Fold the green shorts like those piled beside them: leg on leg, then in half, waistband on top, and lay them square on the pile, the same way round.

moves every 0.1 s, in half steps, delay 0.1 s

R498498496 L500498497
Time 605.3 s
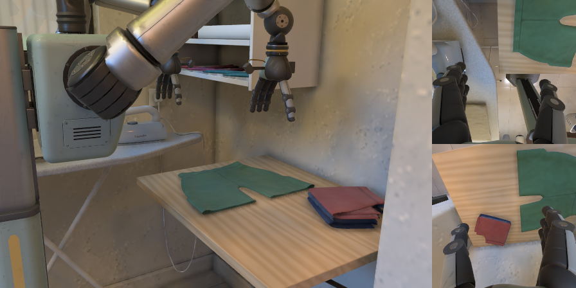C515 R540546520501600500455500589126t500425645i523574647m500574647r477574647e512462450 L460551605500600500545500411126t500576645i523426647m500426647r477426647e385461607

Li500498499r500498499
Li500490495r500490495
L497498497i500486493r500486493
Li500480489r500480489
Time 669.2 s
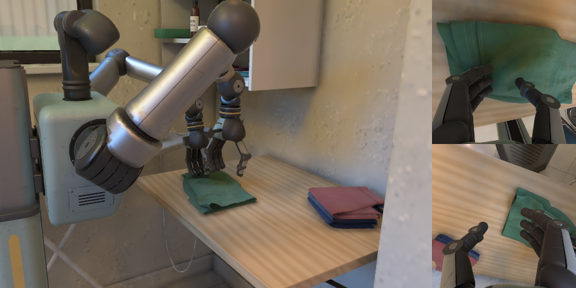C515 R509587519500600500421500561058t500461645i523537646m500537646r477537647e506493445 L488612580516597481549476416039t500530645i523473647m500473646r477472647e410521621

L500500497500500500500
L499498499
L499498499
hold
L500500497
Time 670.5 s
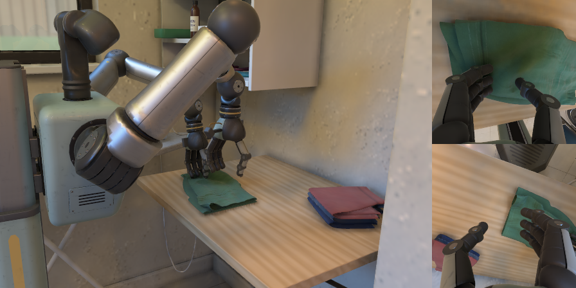C515 R509587519500600500421500561058t500461645i523537646m500537646r477537647e506493445 L487614582516597481549476416039t500530645i523473647m500473646r477472647e409522621

L492500509
L492500509
L490498507
L492498506
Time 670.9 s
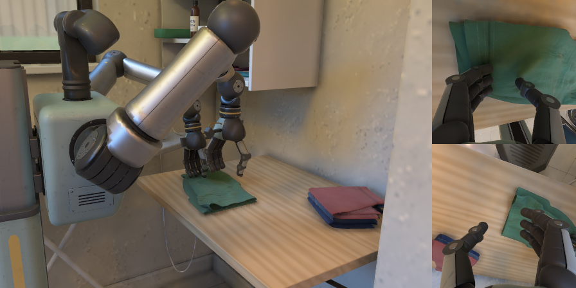C515 R509587519500600500421500561058t500461645i523537646m500537646r477537647e506493445 L486614584516597481549476416039t500530645i523473647m500473646r477472647e407523622

L495500506
L496500504
hold
hold
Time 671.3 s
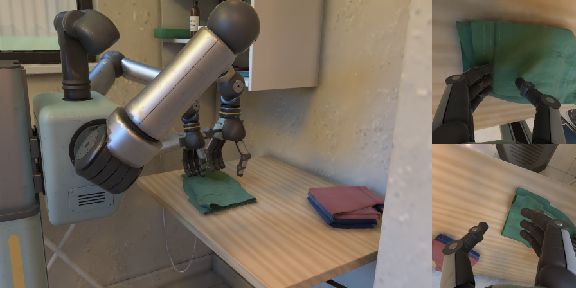C515 R509587519500600500421500561058t500461645i523537646m500537646r477537647e506493445 L485614586516597481549476416039t500530645i523473647m500473646r477472647e405523622

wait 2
L500502497
L499504499
L499506499
hold
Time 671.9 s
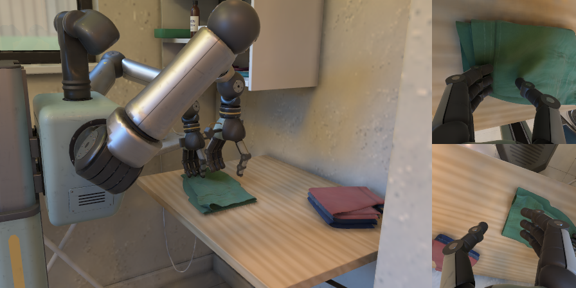C515 R509587519500600500421500561058t500461645i523537646m500537646r477537647e506493445 L485615586516597481549476416039t500530645i523473647m500473646r477472647e405523622

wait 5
L499500499i500499500
L497500500
L496500502m500499500
L493500505m500499501
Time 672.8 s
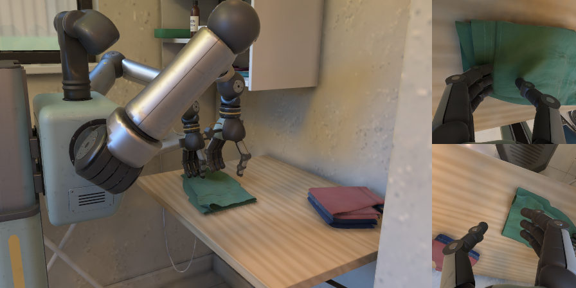C515 R509587519500600500421500561058t500461645i523537646m500537646r477537647e506493445 L485615586516597481549476416039t500530645i523473646m500473646r477473646e405523622

L493498507m500498501
L493500507r500498501
L493500507
L493500507r500497501
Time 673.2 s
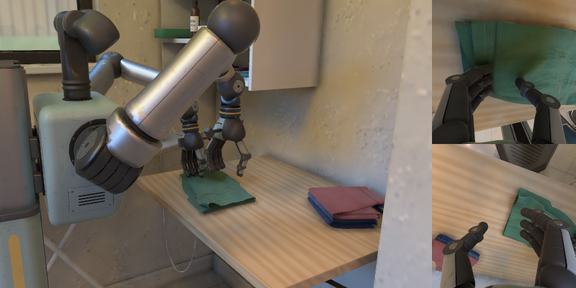C515 R509587519500600500421500561058t500461645i523537646m500537646r477537647e506493445 L484615588516597481549476416039t500530645i523473646m500473647r477474646e404524623

L493500507
L493500507
L495500506i500498501m500497500r500496501
L496500504
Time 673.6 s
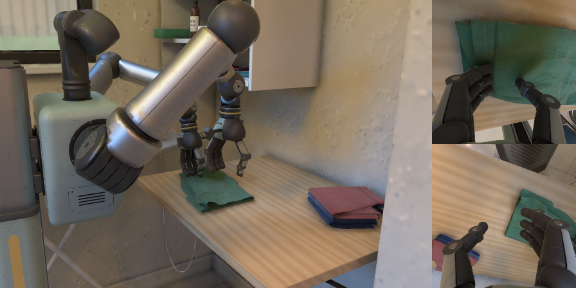C515 R509587519500600500421500561058t500461645i523537646m500537646r477537647e506493445 L482615590516597481549476416039t500530645i523473646m500473647r477473647e402524623

hold
L497500500
Li500499500
L499500499r500496500
hold
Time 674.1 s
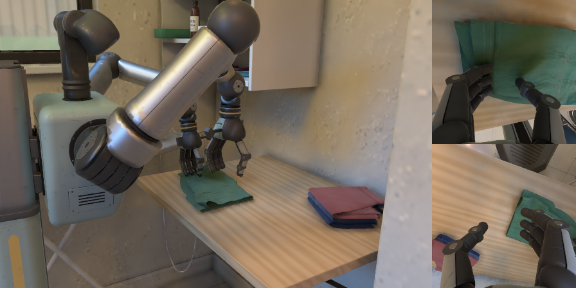C515 R509587519500600500421500561058t500461645i523537646m500537646r477537647e506493445 L482615590516597481549476416040t500530645i523472647m500472647r477473647e401524623

R500500500500502500500t500504500i500497500m500497500r500497500 L499494499
R502502504500508500500i500498500m500498500r500498500 L499484499501500501500
R505502507500512500500t500514497i500493499m500493499r500493499 L499474499504500501500i500500499
R506502508501516499500t500502500i500498500m500498500r500498500 L499466499506500503500i500501500m500501500r500500501
R507504510501518499500t500507499i500496500m500496500r500496500 L496460499506500503500r500502500
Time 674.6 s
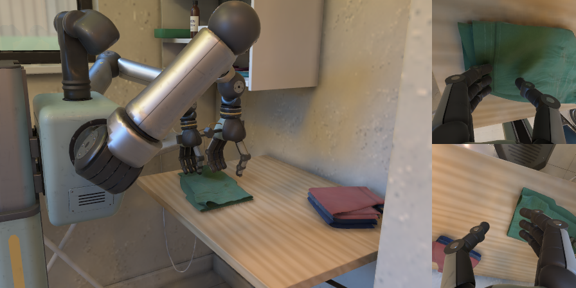C515 R510587520500600500424500565051t500466645i523535646m500534646r477534646e507494447 L482613591515597483550477416041t500530645i523471647m500470647r477470647e401523623

R508504512500520500500t500496501i500500501m500501501r500500501 L497456497507498501500
R508504515500522500500 L496452496509498502500m500501500
R508506515500524500500r500501500 L496450496507500504500r500501500
R511506515501526499500 L496446496507502504500r500501500e506472484
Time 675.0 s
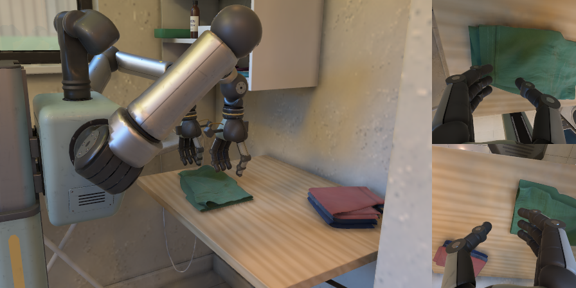C515 R512588523500600500435500576047t500468645i523533647m500533647r477532647e508496450 L481604591514598488551483416040t500530645i523472647m500471647r477471647e401517620

R512506517501526499500 L494444495507502504500e505470483
R509506517500526500500 L493442493507502504500e503456473
R509506517500526500500 L494442495507502504500e500450467
R511506515500526500500 L491444495507502504500
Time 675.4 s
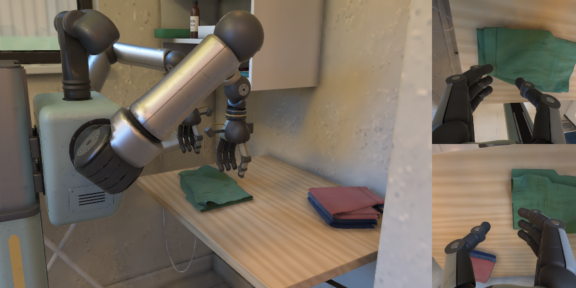C515 R514590528500600500451500587050t500466645i523533647m500533647r477533647e509498454 L480592591511599493550489414040t500530645i523472647m500472647r477472647e401509616

R511506515501526499500 L491446495506502505500
R511506515501524499500e501508520 L493448493504502504500e500458465
R511506515500524500500e501506520 L493450493506504503500e497454462
R508504512500522500500 L491454492506504503500e499466469
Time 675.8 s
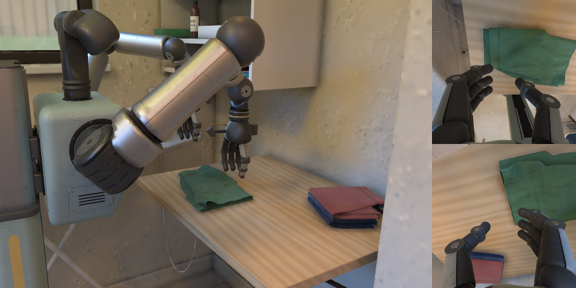C515 R517592532500600500469500595050t500466645i523533647m500533647r477533647e510500458 L478581590507600498549494413040t500530645i523472647m500472647r477472647e400500609

R506504511501518499500 L493458493504504504500
R507504510501516499500 L494464495
R506502508500514500500 L495468493503502503500
R503500506500510500500 L494478495
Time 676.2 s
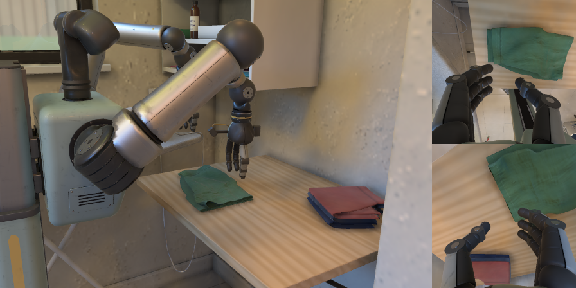C515 R519593534500600500483500599050t500466645i523533647m500533647r477533647e511502461 L477572590505600501546498411040t500530645i523472647m500472647r477472647e399494603

hold
hold
hold
hold
B500500501
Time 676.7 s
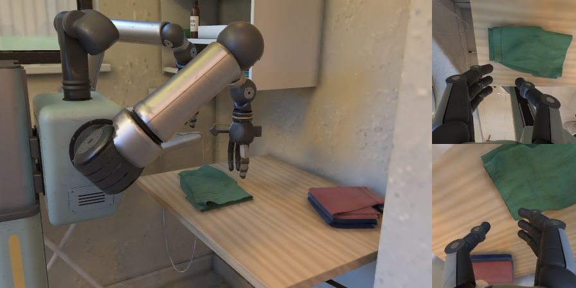C515 R519593536500600500488500599050t500466645i523533647m500533647r477533647e511502462 L476569589504600502546499411040t500530645i523472647m500472647r477472647e398493601

B500500508
B500500522
B500500539
B500500552
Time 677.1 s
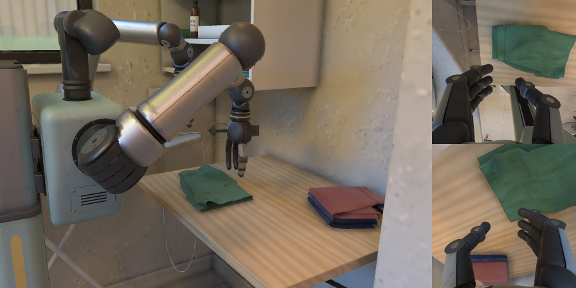C515 R517593540500600500483500599050t500466645i523533647m500533647r477533647e511502465 L472569592504600502550500413040t500530645i523472647m500472647r477472647e395493601

B500500562
B500500567
B500500568
B500500566
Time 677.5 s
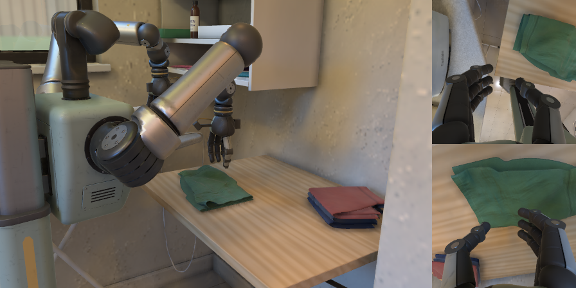C515 R504593561500600500465500594050t500466645i523533647m500533647r477533647e513502484 L449570603504600503565499424040t500530645i523472647m500472647r477472647e374493598

B500500560
B500500549
B500500536
B500500520
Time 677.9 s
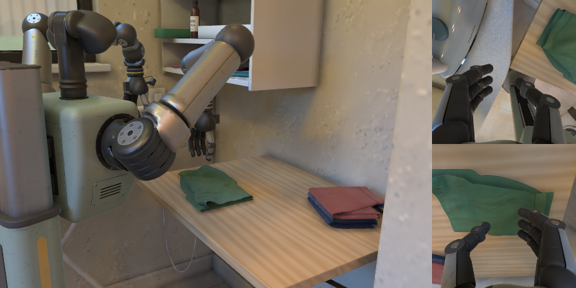C515 R489593576500600500449500586050t500466645i523533647m500533647r477533647e510502504 L428570609504600503577499437040t500530645i523472647m500472647r477472647e353493590

hold
hold
hold
L500498497
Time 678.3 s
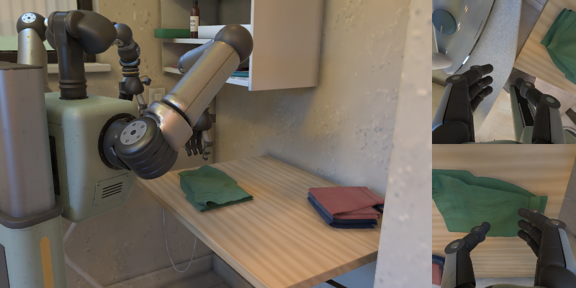C515 R487593578500600500448500585050t500466645i523533647m500533647r477533647e510502508 L426570609503600503579499438040t500530645i523472647m500472647r477472647e350493588

hold
hold
hold
R499500507
R496502516
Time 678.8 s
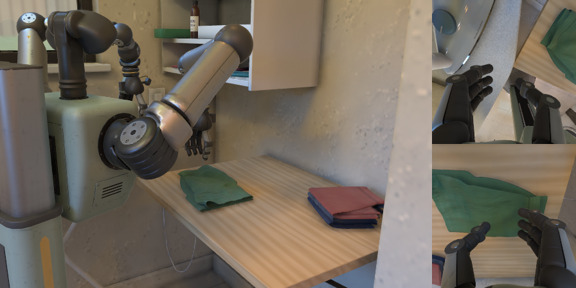C515 R487593578500600500448500585050t500466645i523533647m500533647r477533647e510502508 L426569609503600503579499438040t500530645i523472647m500472647r477472647e350493588

R494506521499500499500
R495508526
R494512530
R494514530499502499500
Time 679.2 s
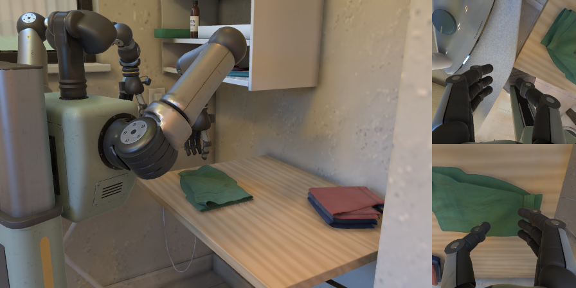C515 R486595584501600499448501585050t500466645i523533647m500533647r477533647e506504512 L426570609503600503579499438040t500530645i523472647m500472647r477472647e350493588

R494516530
R494518530499500499500
R497522527
R497524524499500499500
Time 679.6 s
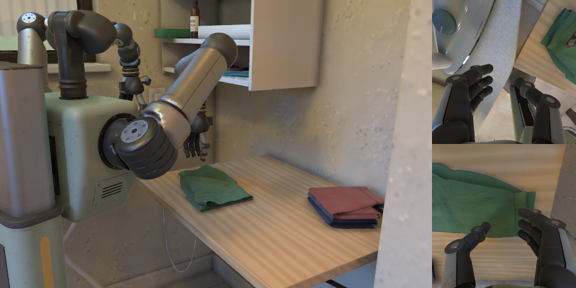C515 R485599591502600497448503585050t500466645i523533647m500533647r477533647e501507520 L426570609503600503579499438040t500530645i523472647m500472647r477472647e350493588

R497524521499500499500
R497526521499500499500
R499530518499500499500
R499532516499500499500
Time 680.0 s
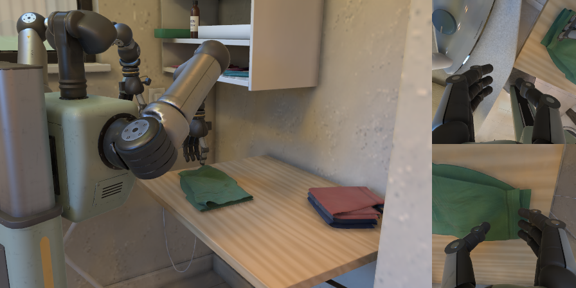C515 R484605597502600496448505585050t500466645i523533647m500533647r477533647e496512526 L426569609503600503579499438040t500530645i523472647m500472647r477472647e350493588

R499530513
R499528507499500499500
R500522506
R500518503
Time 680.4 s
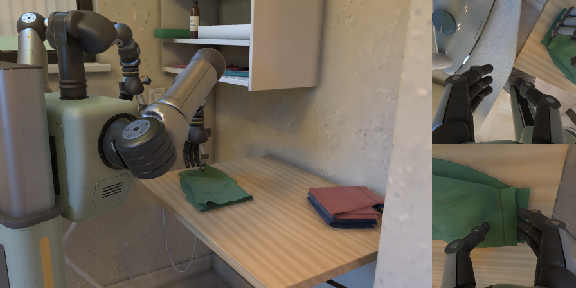C515 R484612599503600494448507585050t500466645i523533647m500533647r477533647e493517530 L426570609503600503579499438040t500530645i523472647m500472647r477472647e350493588

R500510500
hold
hold
hold
R501502499
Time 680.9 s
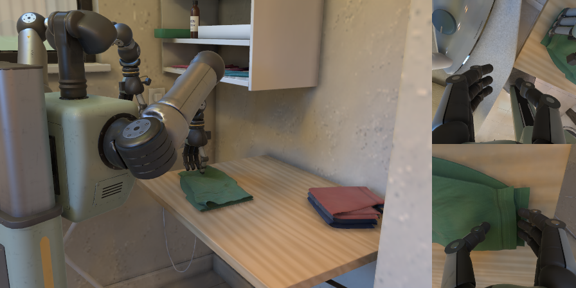C515 R484614600503600494448507585050t500466645i523533647m500533647r477533647e493519532 L426569609503600503579499438040t500530645i523472647m500472647r477472647e350493588

R501508499
R500510497
R500508497
R501506496
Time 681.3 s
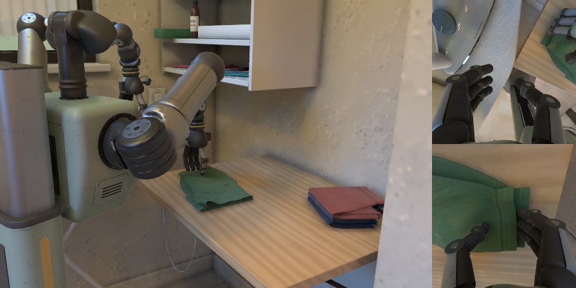C515 R484615600503600494448507585050t500466645i523533647m500533647r477533647e493520532 L426570609503600503579499438040t500530645i523472647m500472647r477472647e350493588

R501504496
R500504497
R500504497
hold
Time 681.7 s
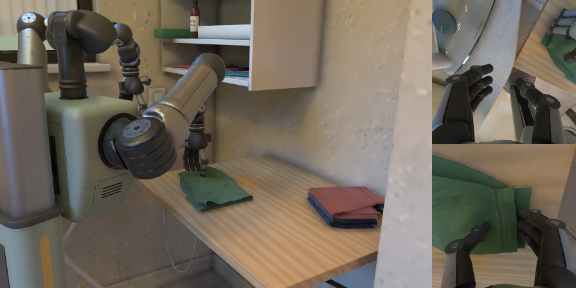C515 R484616600503600495449506585050t500466645i523533647m500533647r477533646e494521532 L426569609503600503579499438040t500530645i523472647m500472647r477472647e350493588

R500504497
Rr500501501
hold
R501506496
hold
R500504494i500501499r500502500
hold
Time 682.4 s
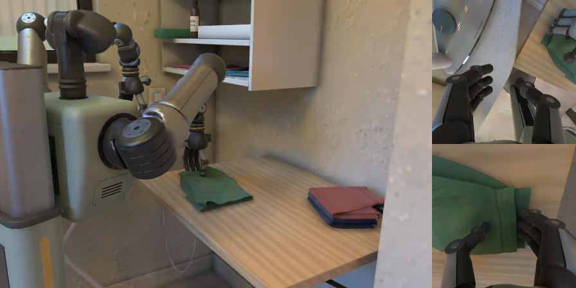C515 R484616600503600495448506585049t500466645i523533647m500533646r477532647e494521532 L426569609503600503579499438040t500530645i523472647m500472647r477472647e350493588

hold
Rr500502501
R500504497
Ri500500501r500502501
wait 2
R501506496500500500500r500503501
R501506496501500501500
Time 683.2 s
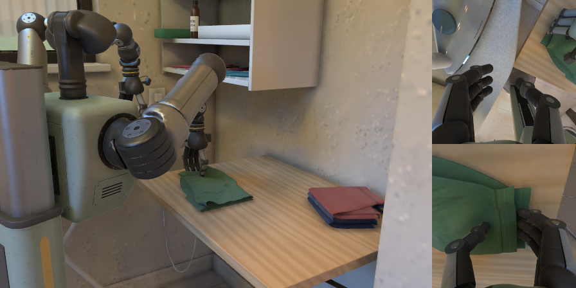C515 R484616600503600495449506586049t500466645i523533647m500533646r477532646e494521532 L426569609503600503579499438040t500530645i523472647m500472647r477472647e350493588

R501504496501500501500
R501504496501500501500m500501501
R500504497501500501500r500503501
R500506497
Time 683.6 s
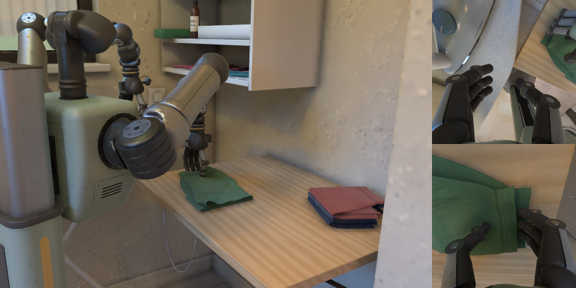C515 R484616600502600497448504586050t500466645i523533647m500533647r477533647e496521531 L426569609503600503579499438040t500530645i523472647m500472647r477472647e350493588

hold
R500504497
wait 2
R500504494t500503500i500496500m500497500r500497500
R501504493t500505500i500495500m500495500r500495500
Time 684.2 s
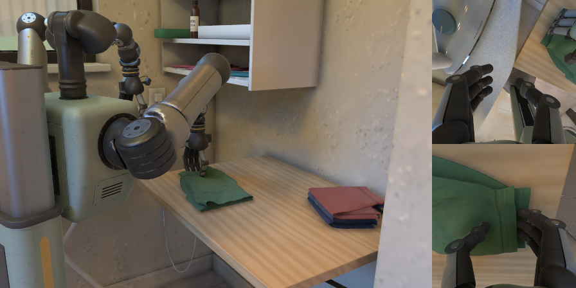C515 R484617600502600498449503586049t500466645i523533647m500533647r477533647e497521531 L426569609503600503579499438040t500530645i523472647m500472647r477472647e350493588

R502506491i500495500r500495500
R504504490t500505500i500495500m500495500r500495500
R505504488t500505500i500495500m500495500r500495500
R505506488t500505500i500494500m500495500r500495500
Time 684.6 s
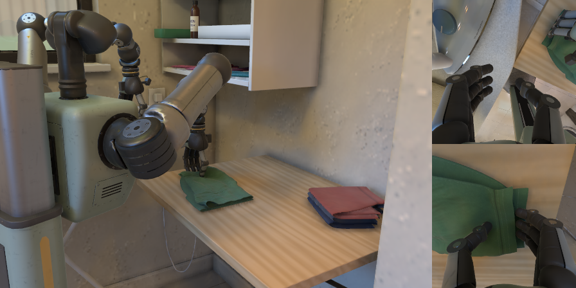C515 R484617600502600498448503586041t500470645i523528647m500529647r477529647e498520530 L426569609503600503579499438040t500530645i523472647m500472647r477472647e350493588

R504504490t500505500i500494500m500495500r500495500
R504504490t500505500i500494500m500495500r500495500
R505506488t500505500i500494500m500495500r500495500
R505506488t500505500i500494500m500495500r500495500
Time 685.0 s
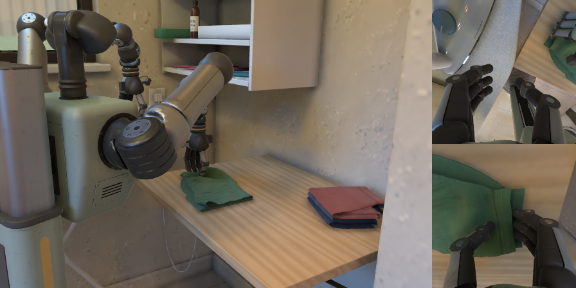C515 R485617599502600498448503586031t500475645i523522647m500524646r477524647e499520529 L426569609503600503579499438040t500530645i523472647m500472647r477472647e350493588

R505504488t500505500i500494499m500495500r500495500
R504504490t500505500i500494499m500496500r500496500
R504504490t500505500i500494500m500496500r500496500
R504506490t500505500i500495500m500496500r500496500
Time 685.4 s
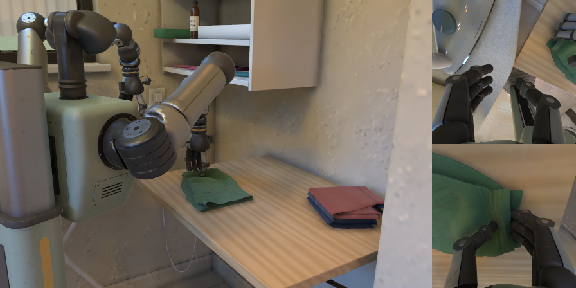C515 R486617597502600498448503586022t500480645i523517647m500519646r477520646e500520528 L426569609503600503579499438040t500530645i523472647m500472647r477472647e350493588

R504506490t500506500i500494500m500495500r500496500
R505504488t500506499i500493499r500495500
R505506488t500506499i500493499m500495500
R505506491t500506500i500493499m500495500r500495500
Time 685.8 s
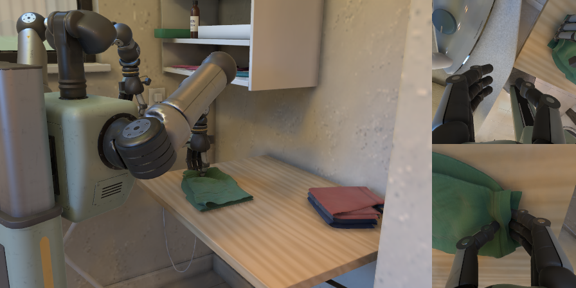C515 R486617596502600498448503586015t500484645i523513647m500517647r477517647e501520528 L426569609503600503579499438040t500530645i523472647m500472647r477472647e350493588

R504506493i500493499m500495500r500495500
R504506493t500500499i500493499m500494500r500495500
Rt500499500i500493499m500494500r500494500
R503504494i500493499m500494499
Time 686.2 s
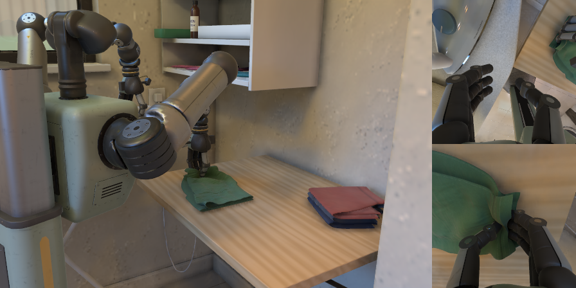C515 R487617596502600498448503586009t500487646i523508648m500513647r477513647e502519527 L426569609503600503579499438040t500530645i523472647m500472647r477472647e350493588

Ri500493499m500493499r500494499
R500506494t500501499m500493499r500494499
R500506494r500494499
Rm500493499r500495500
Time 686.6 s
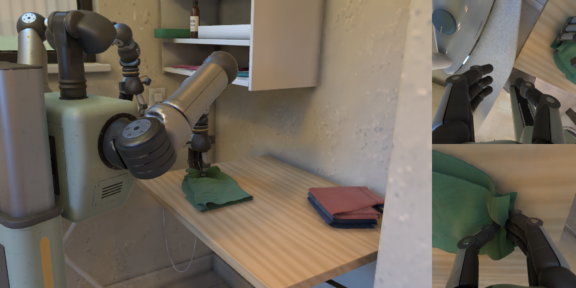C515 R487617596502600498449503586007t500484646i523504648m500509647r477508647e502519527 L426570609503600503579499438040t500530645i523472647m500472647r477472647e350493588

Rm500498499r500495500
Rt500502499r500494500
Rt500508497i500494498m500495498r500496498
Rt500520491i500488494m500488495r500491495
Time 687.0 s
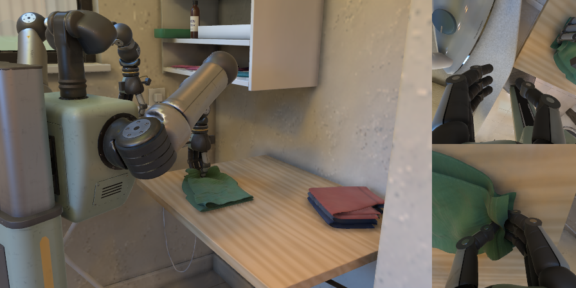C515 R487617596502600498449503586007t500483646i523503648m500507647r477504647e502519527 L426569609503600503579499438040t500530645i523472647m500472647r477472647e350493588

Rt500530484i500483491m500483492r500486492
Rt500531482i500483490m500481491r500486492
Rm500481491
Rt500524487i500489494m500484493
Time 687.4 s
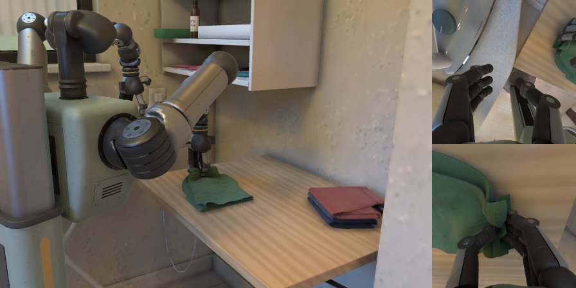C515 R487617595502600497449503586003t500487644i523495644m500508647r477497643e502519527 L426569609503600503579499438040t500530645i523472647m500472647r477472647e350493588

Rt500504500m500494496
hold
hold
Rm500493496
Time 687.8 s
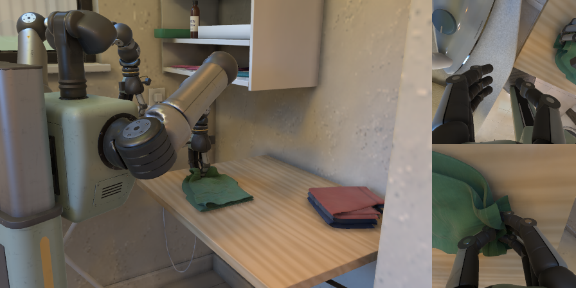C515 R487617595502600497449503586004t500486645i523490642m500508646r477494641e502519527 L426569609503600503579499438040t500530645i523472647m500472647r477472647e350493588

Rt500506499m500493496
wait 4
R501500496503498500500
R501494496504498501500
R501486496506500503500
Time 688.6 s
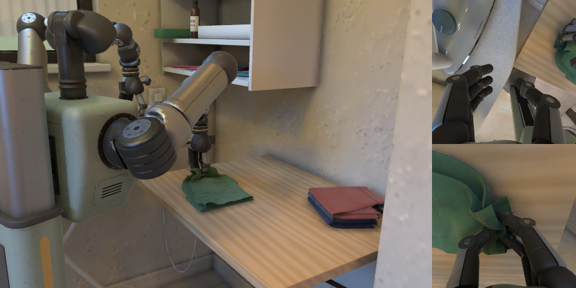C515 R487616595502600498448503585004t500486645i523488640m500508645r477492641e502519527 L426570609503600503579499438040t500530645i523472647m500472647r477472647e350493588

R503476494
R502470491503500503500
R504466490503500503500
R505464488506500503500
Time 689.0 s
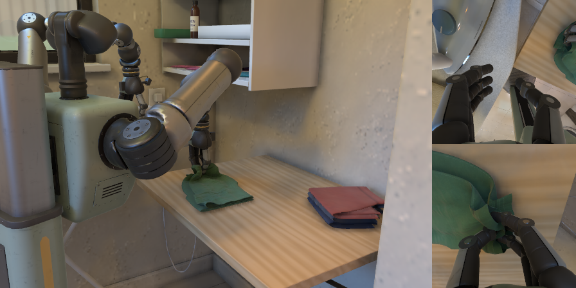C515 R487612594501600500448500585003t500486646i523486639m500507645r477491640e505517524 L426569609503600503579499438040t500530645i523472647m500472647r477472647e350493588

R508464486506500503500
R511464480504500504500
R512462478507500504500
R515464475510500507500
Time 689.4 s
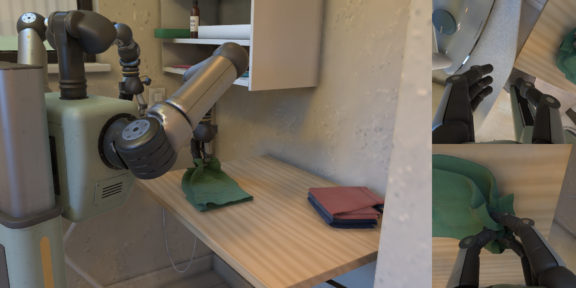C515 R489605592499600504448496585003t500487646i523486639m500507645r477491640e509513518 L426569609503600503579499438040t500530645i523472647m500472647r477472647e350493588

R516468471512500508500e539484449
R517470467512500508500e539486446
R518472465510500507500
R521474465510500507500
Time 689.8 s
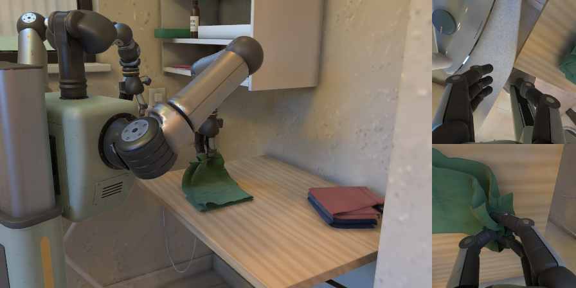C515 R492598586494599512448486585003t500487646i523486639m500507645r477491640e518509506 L426569609503600503579499438040t500530645i523472647m500472647r477472647e350492588

R521476462512500508500
R522480461512500508500
R522484461510500507500
R521486462510500507500
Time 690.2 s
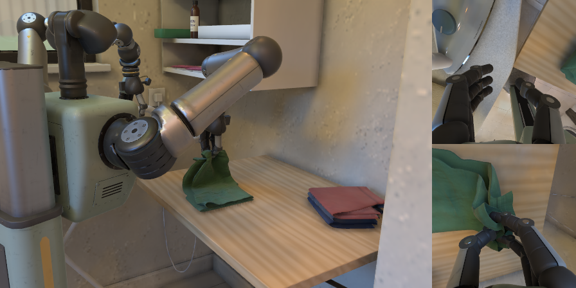C515 R497593579488597521450476583002t500487646i523486639m500507645r477491639e527509493 L426569609503600503579499438040t500530645i523472647m500472647r477472647e350493588

R521490462510500507500
R518494465510498507500
R514496470509498505500
R512498475506500503500
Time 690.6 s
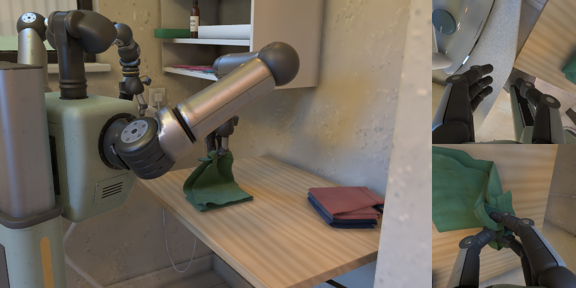C515 R501591572484594528450467580002t500487646i523485639m500507645r477490639e534513479 L426569609503600503579499438040t500530645i523472647m500472647r477472647e350493588

R509498481504500501500
R505498488
R501498496501500501500
Re497496500
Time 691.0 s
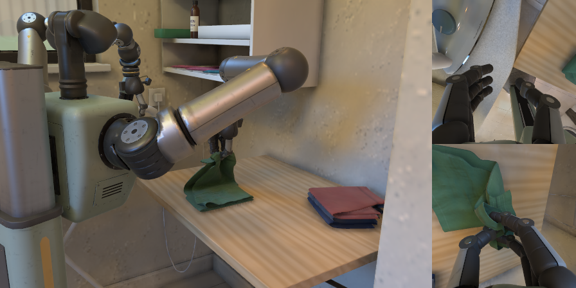C515 R503591568482593532451464579002t500487646i523485639m500507645r477490639e537515473 L426569609503600503579499438040t500530645i523472647m500472647r477472647e350493588

hold
hold
hold
hold
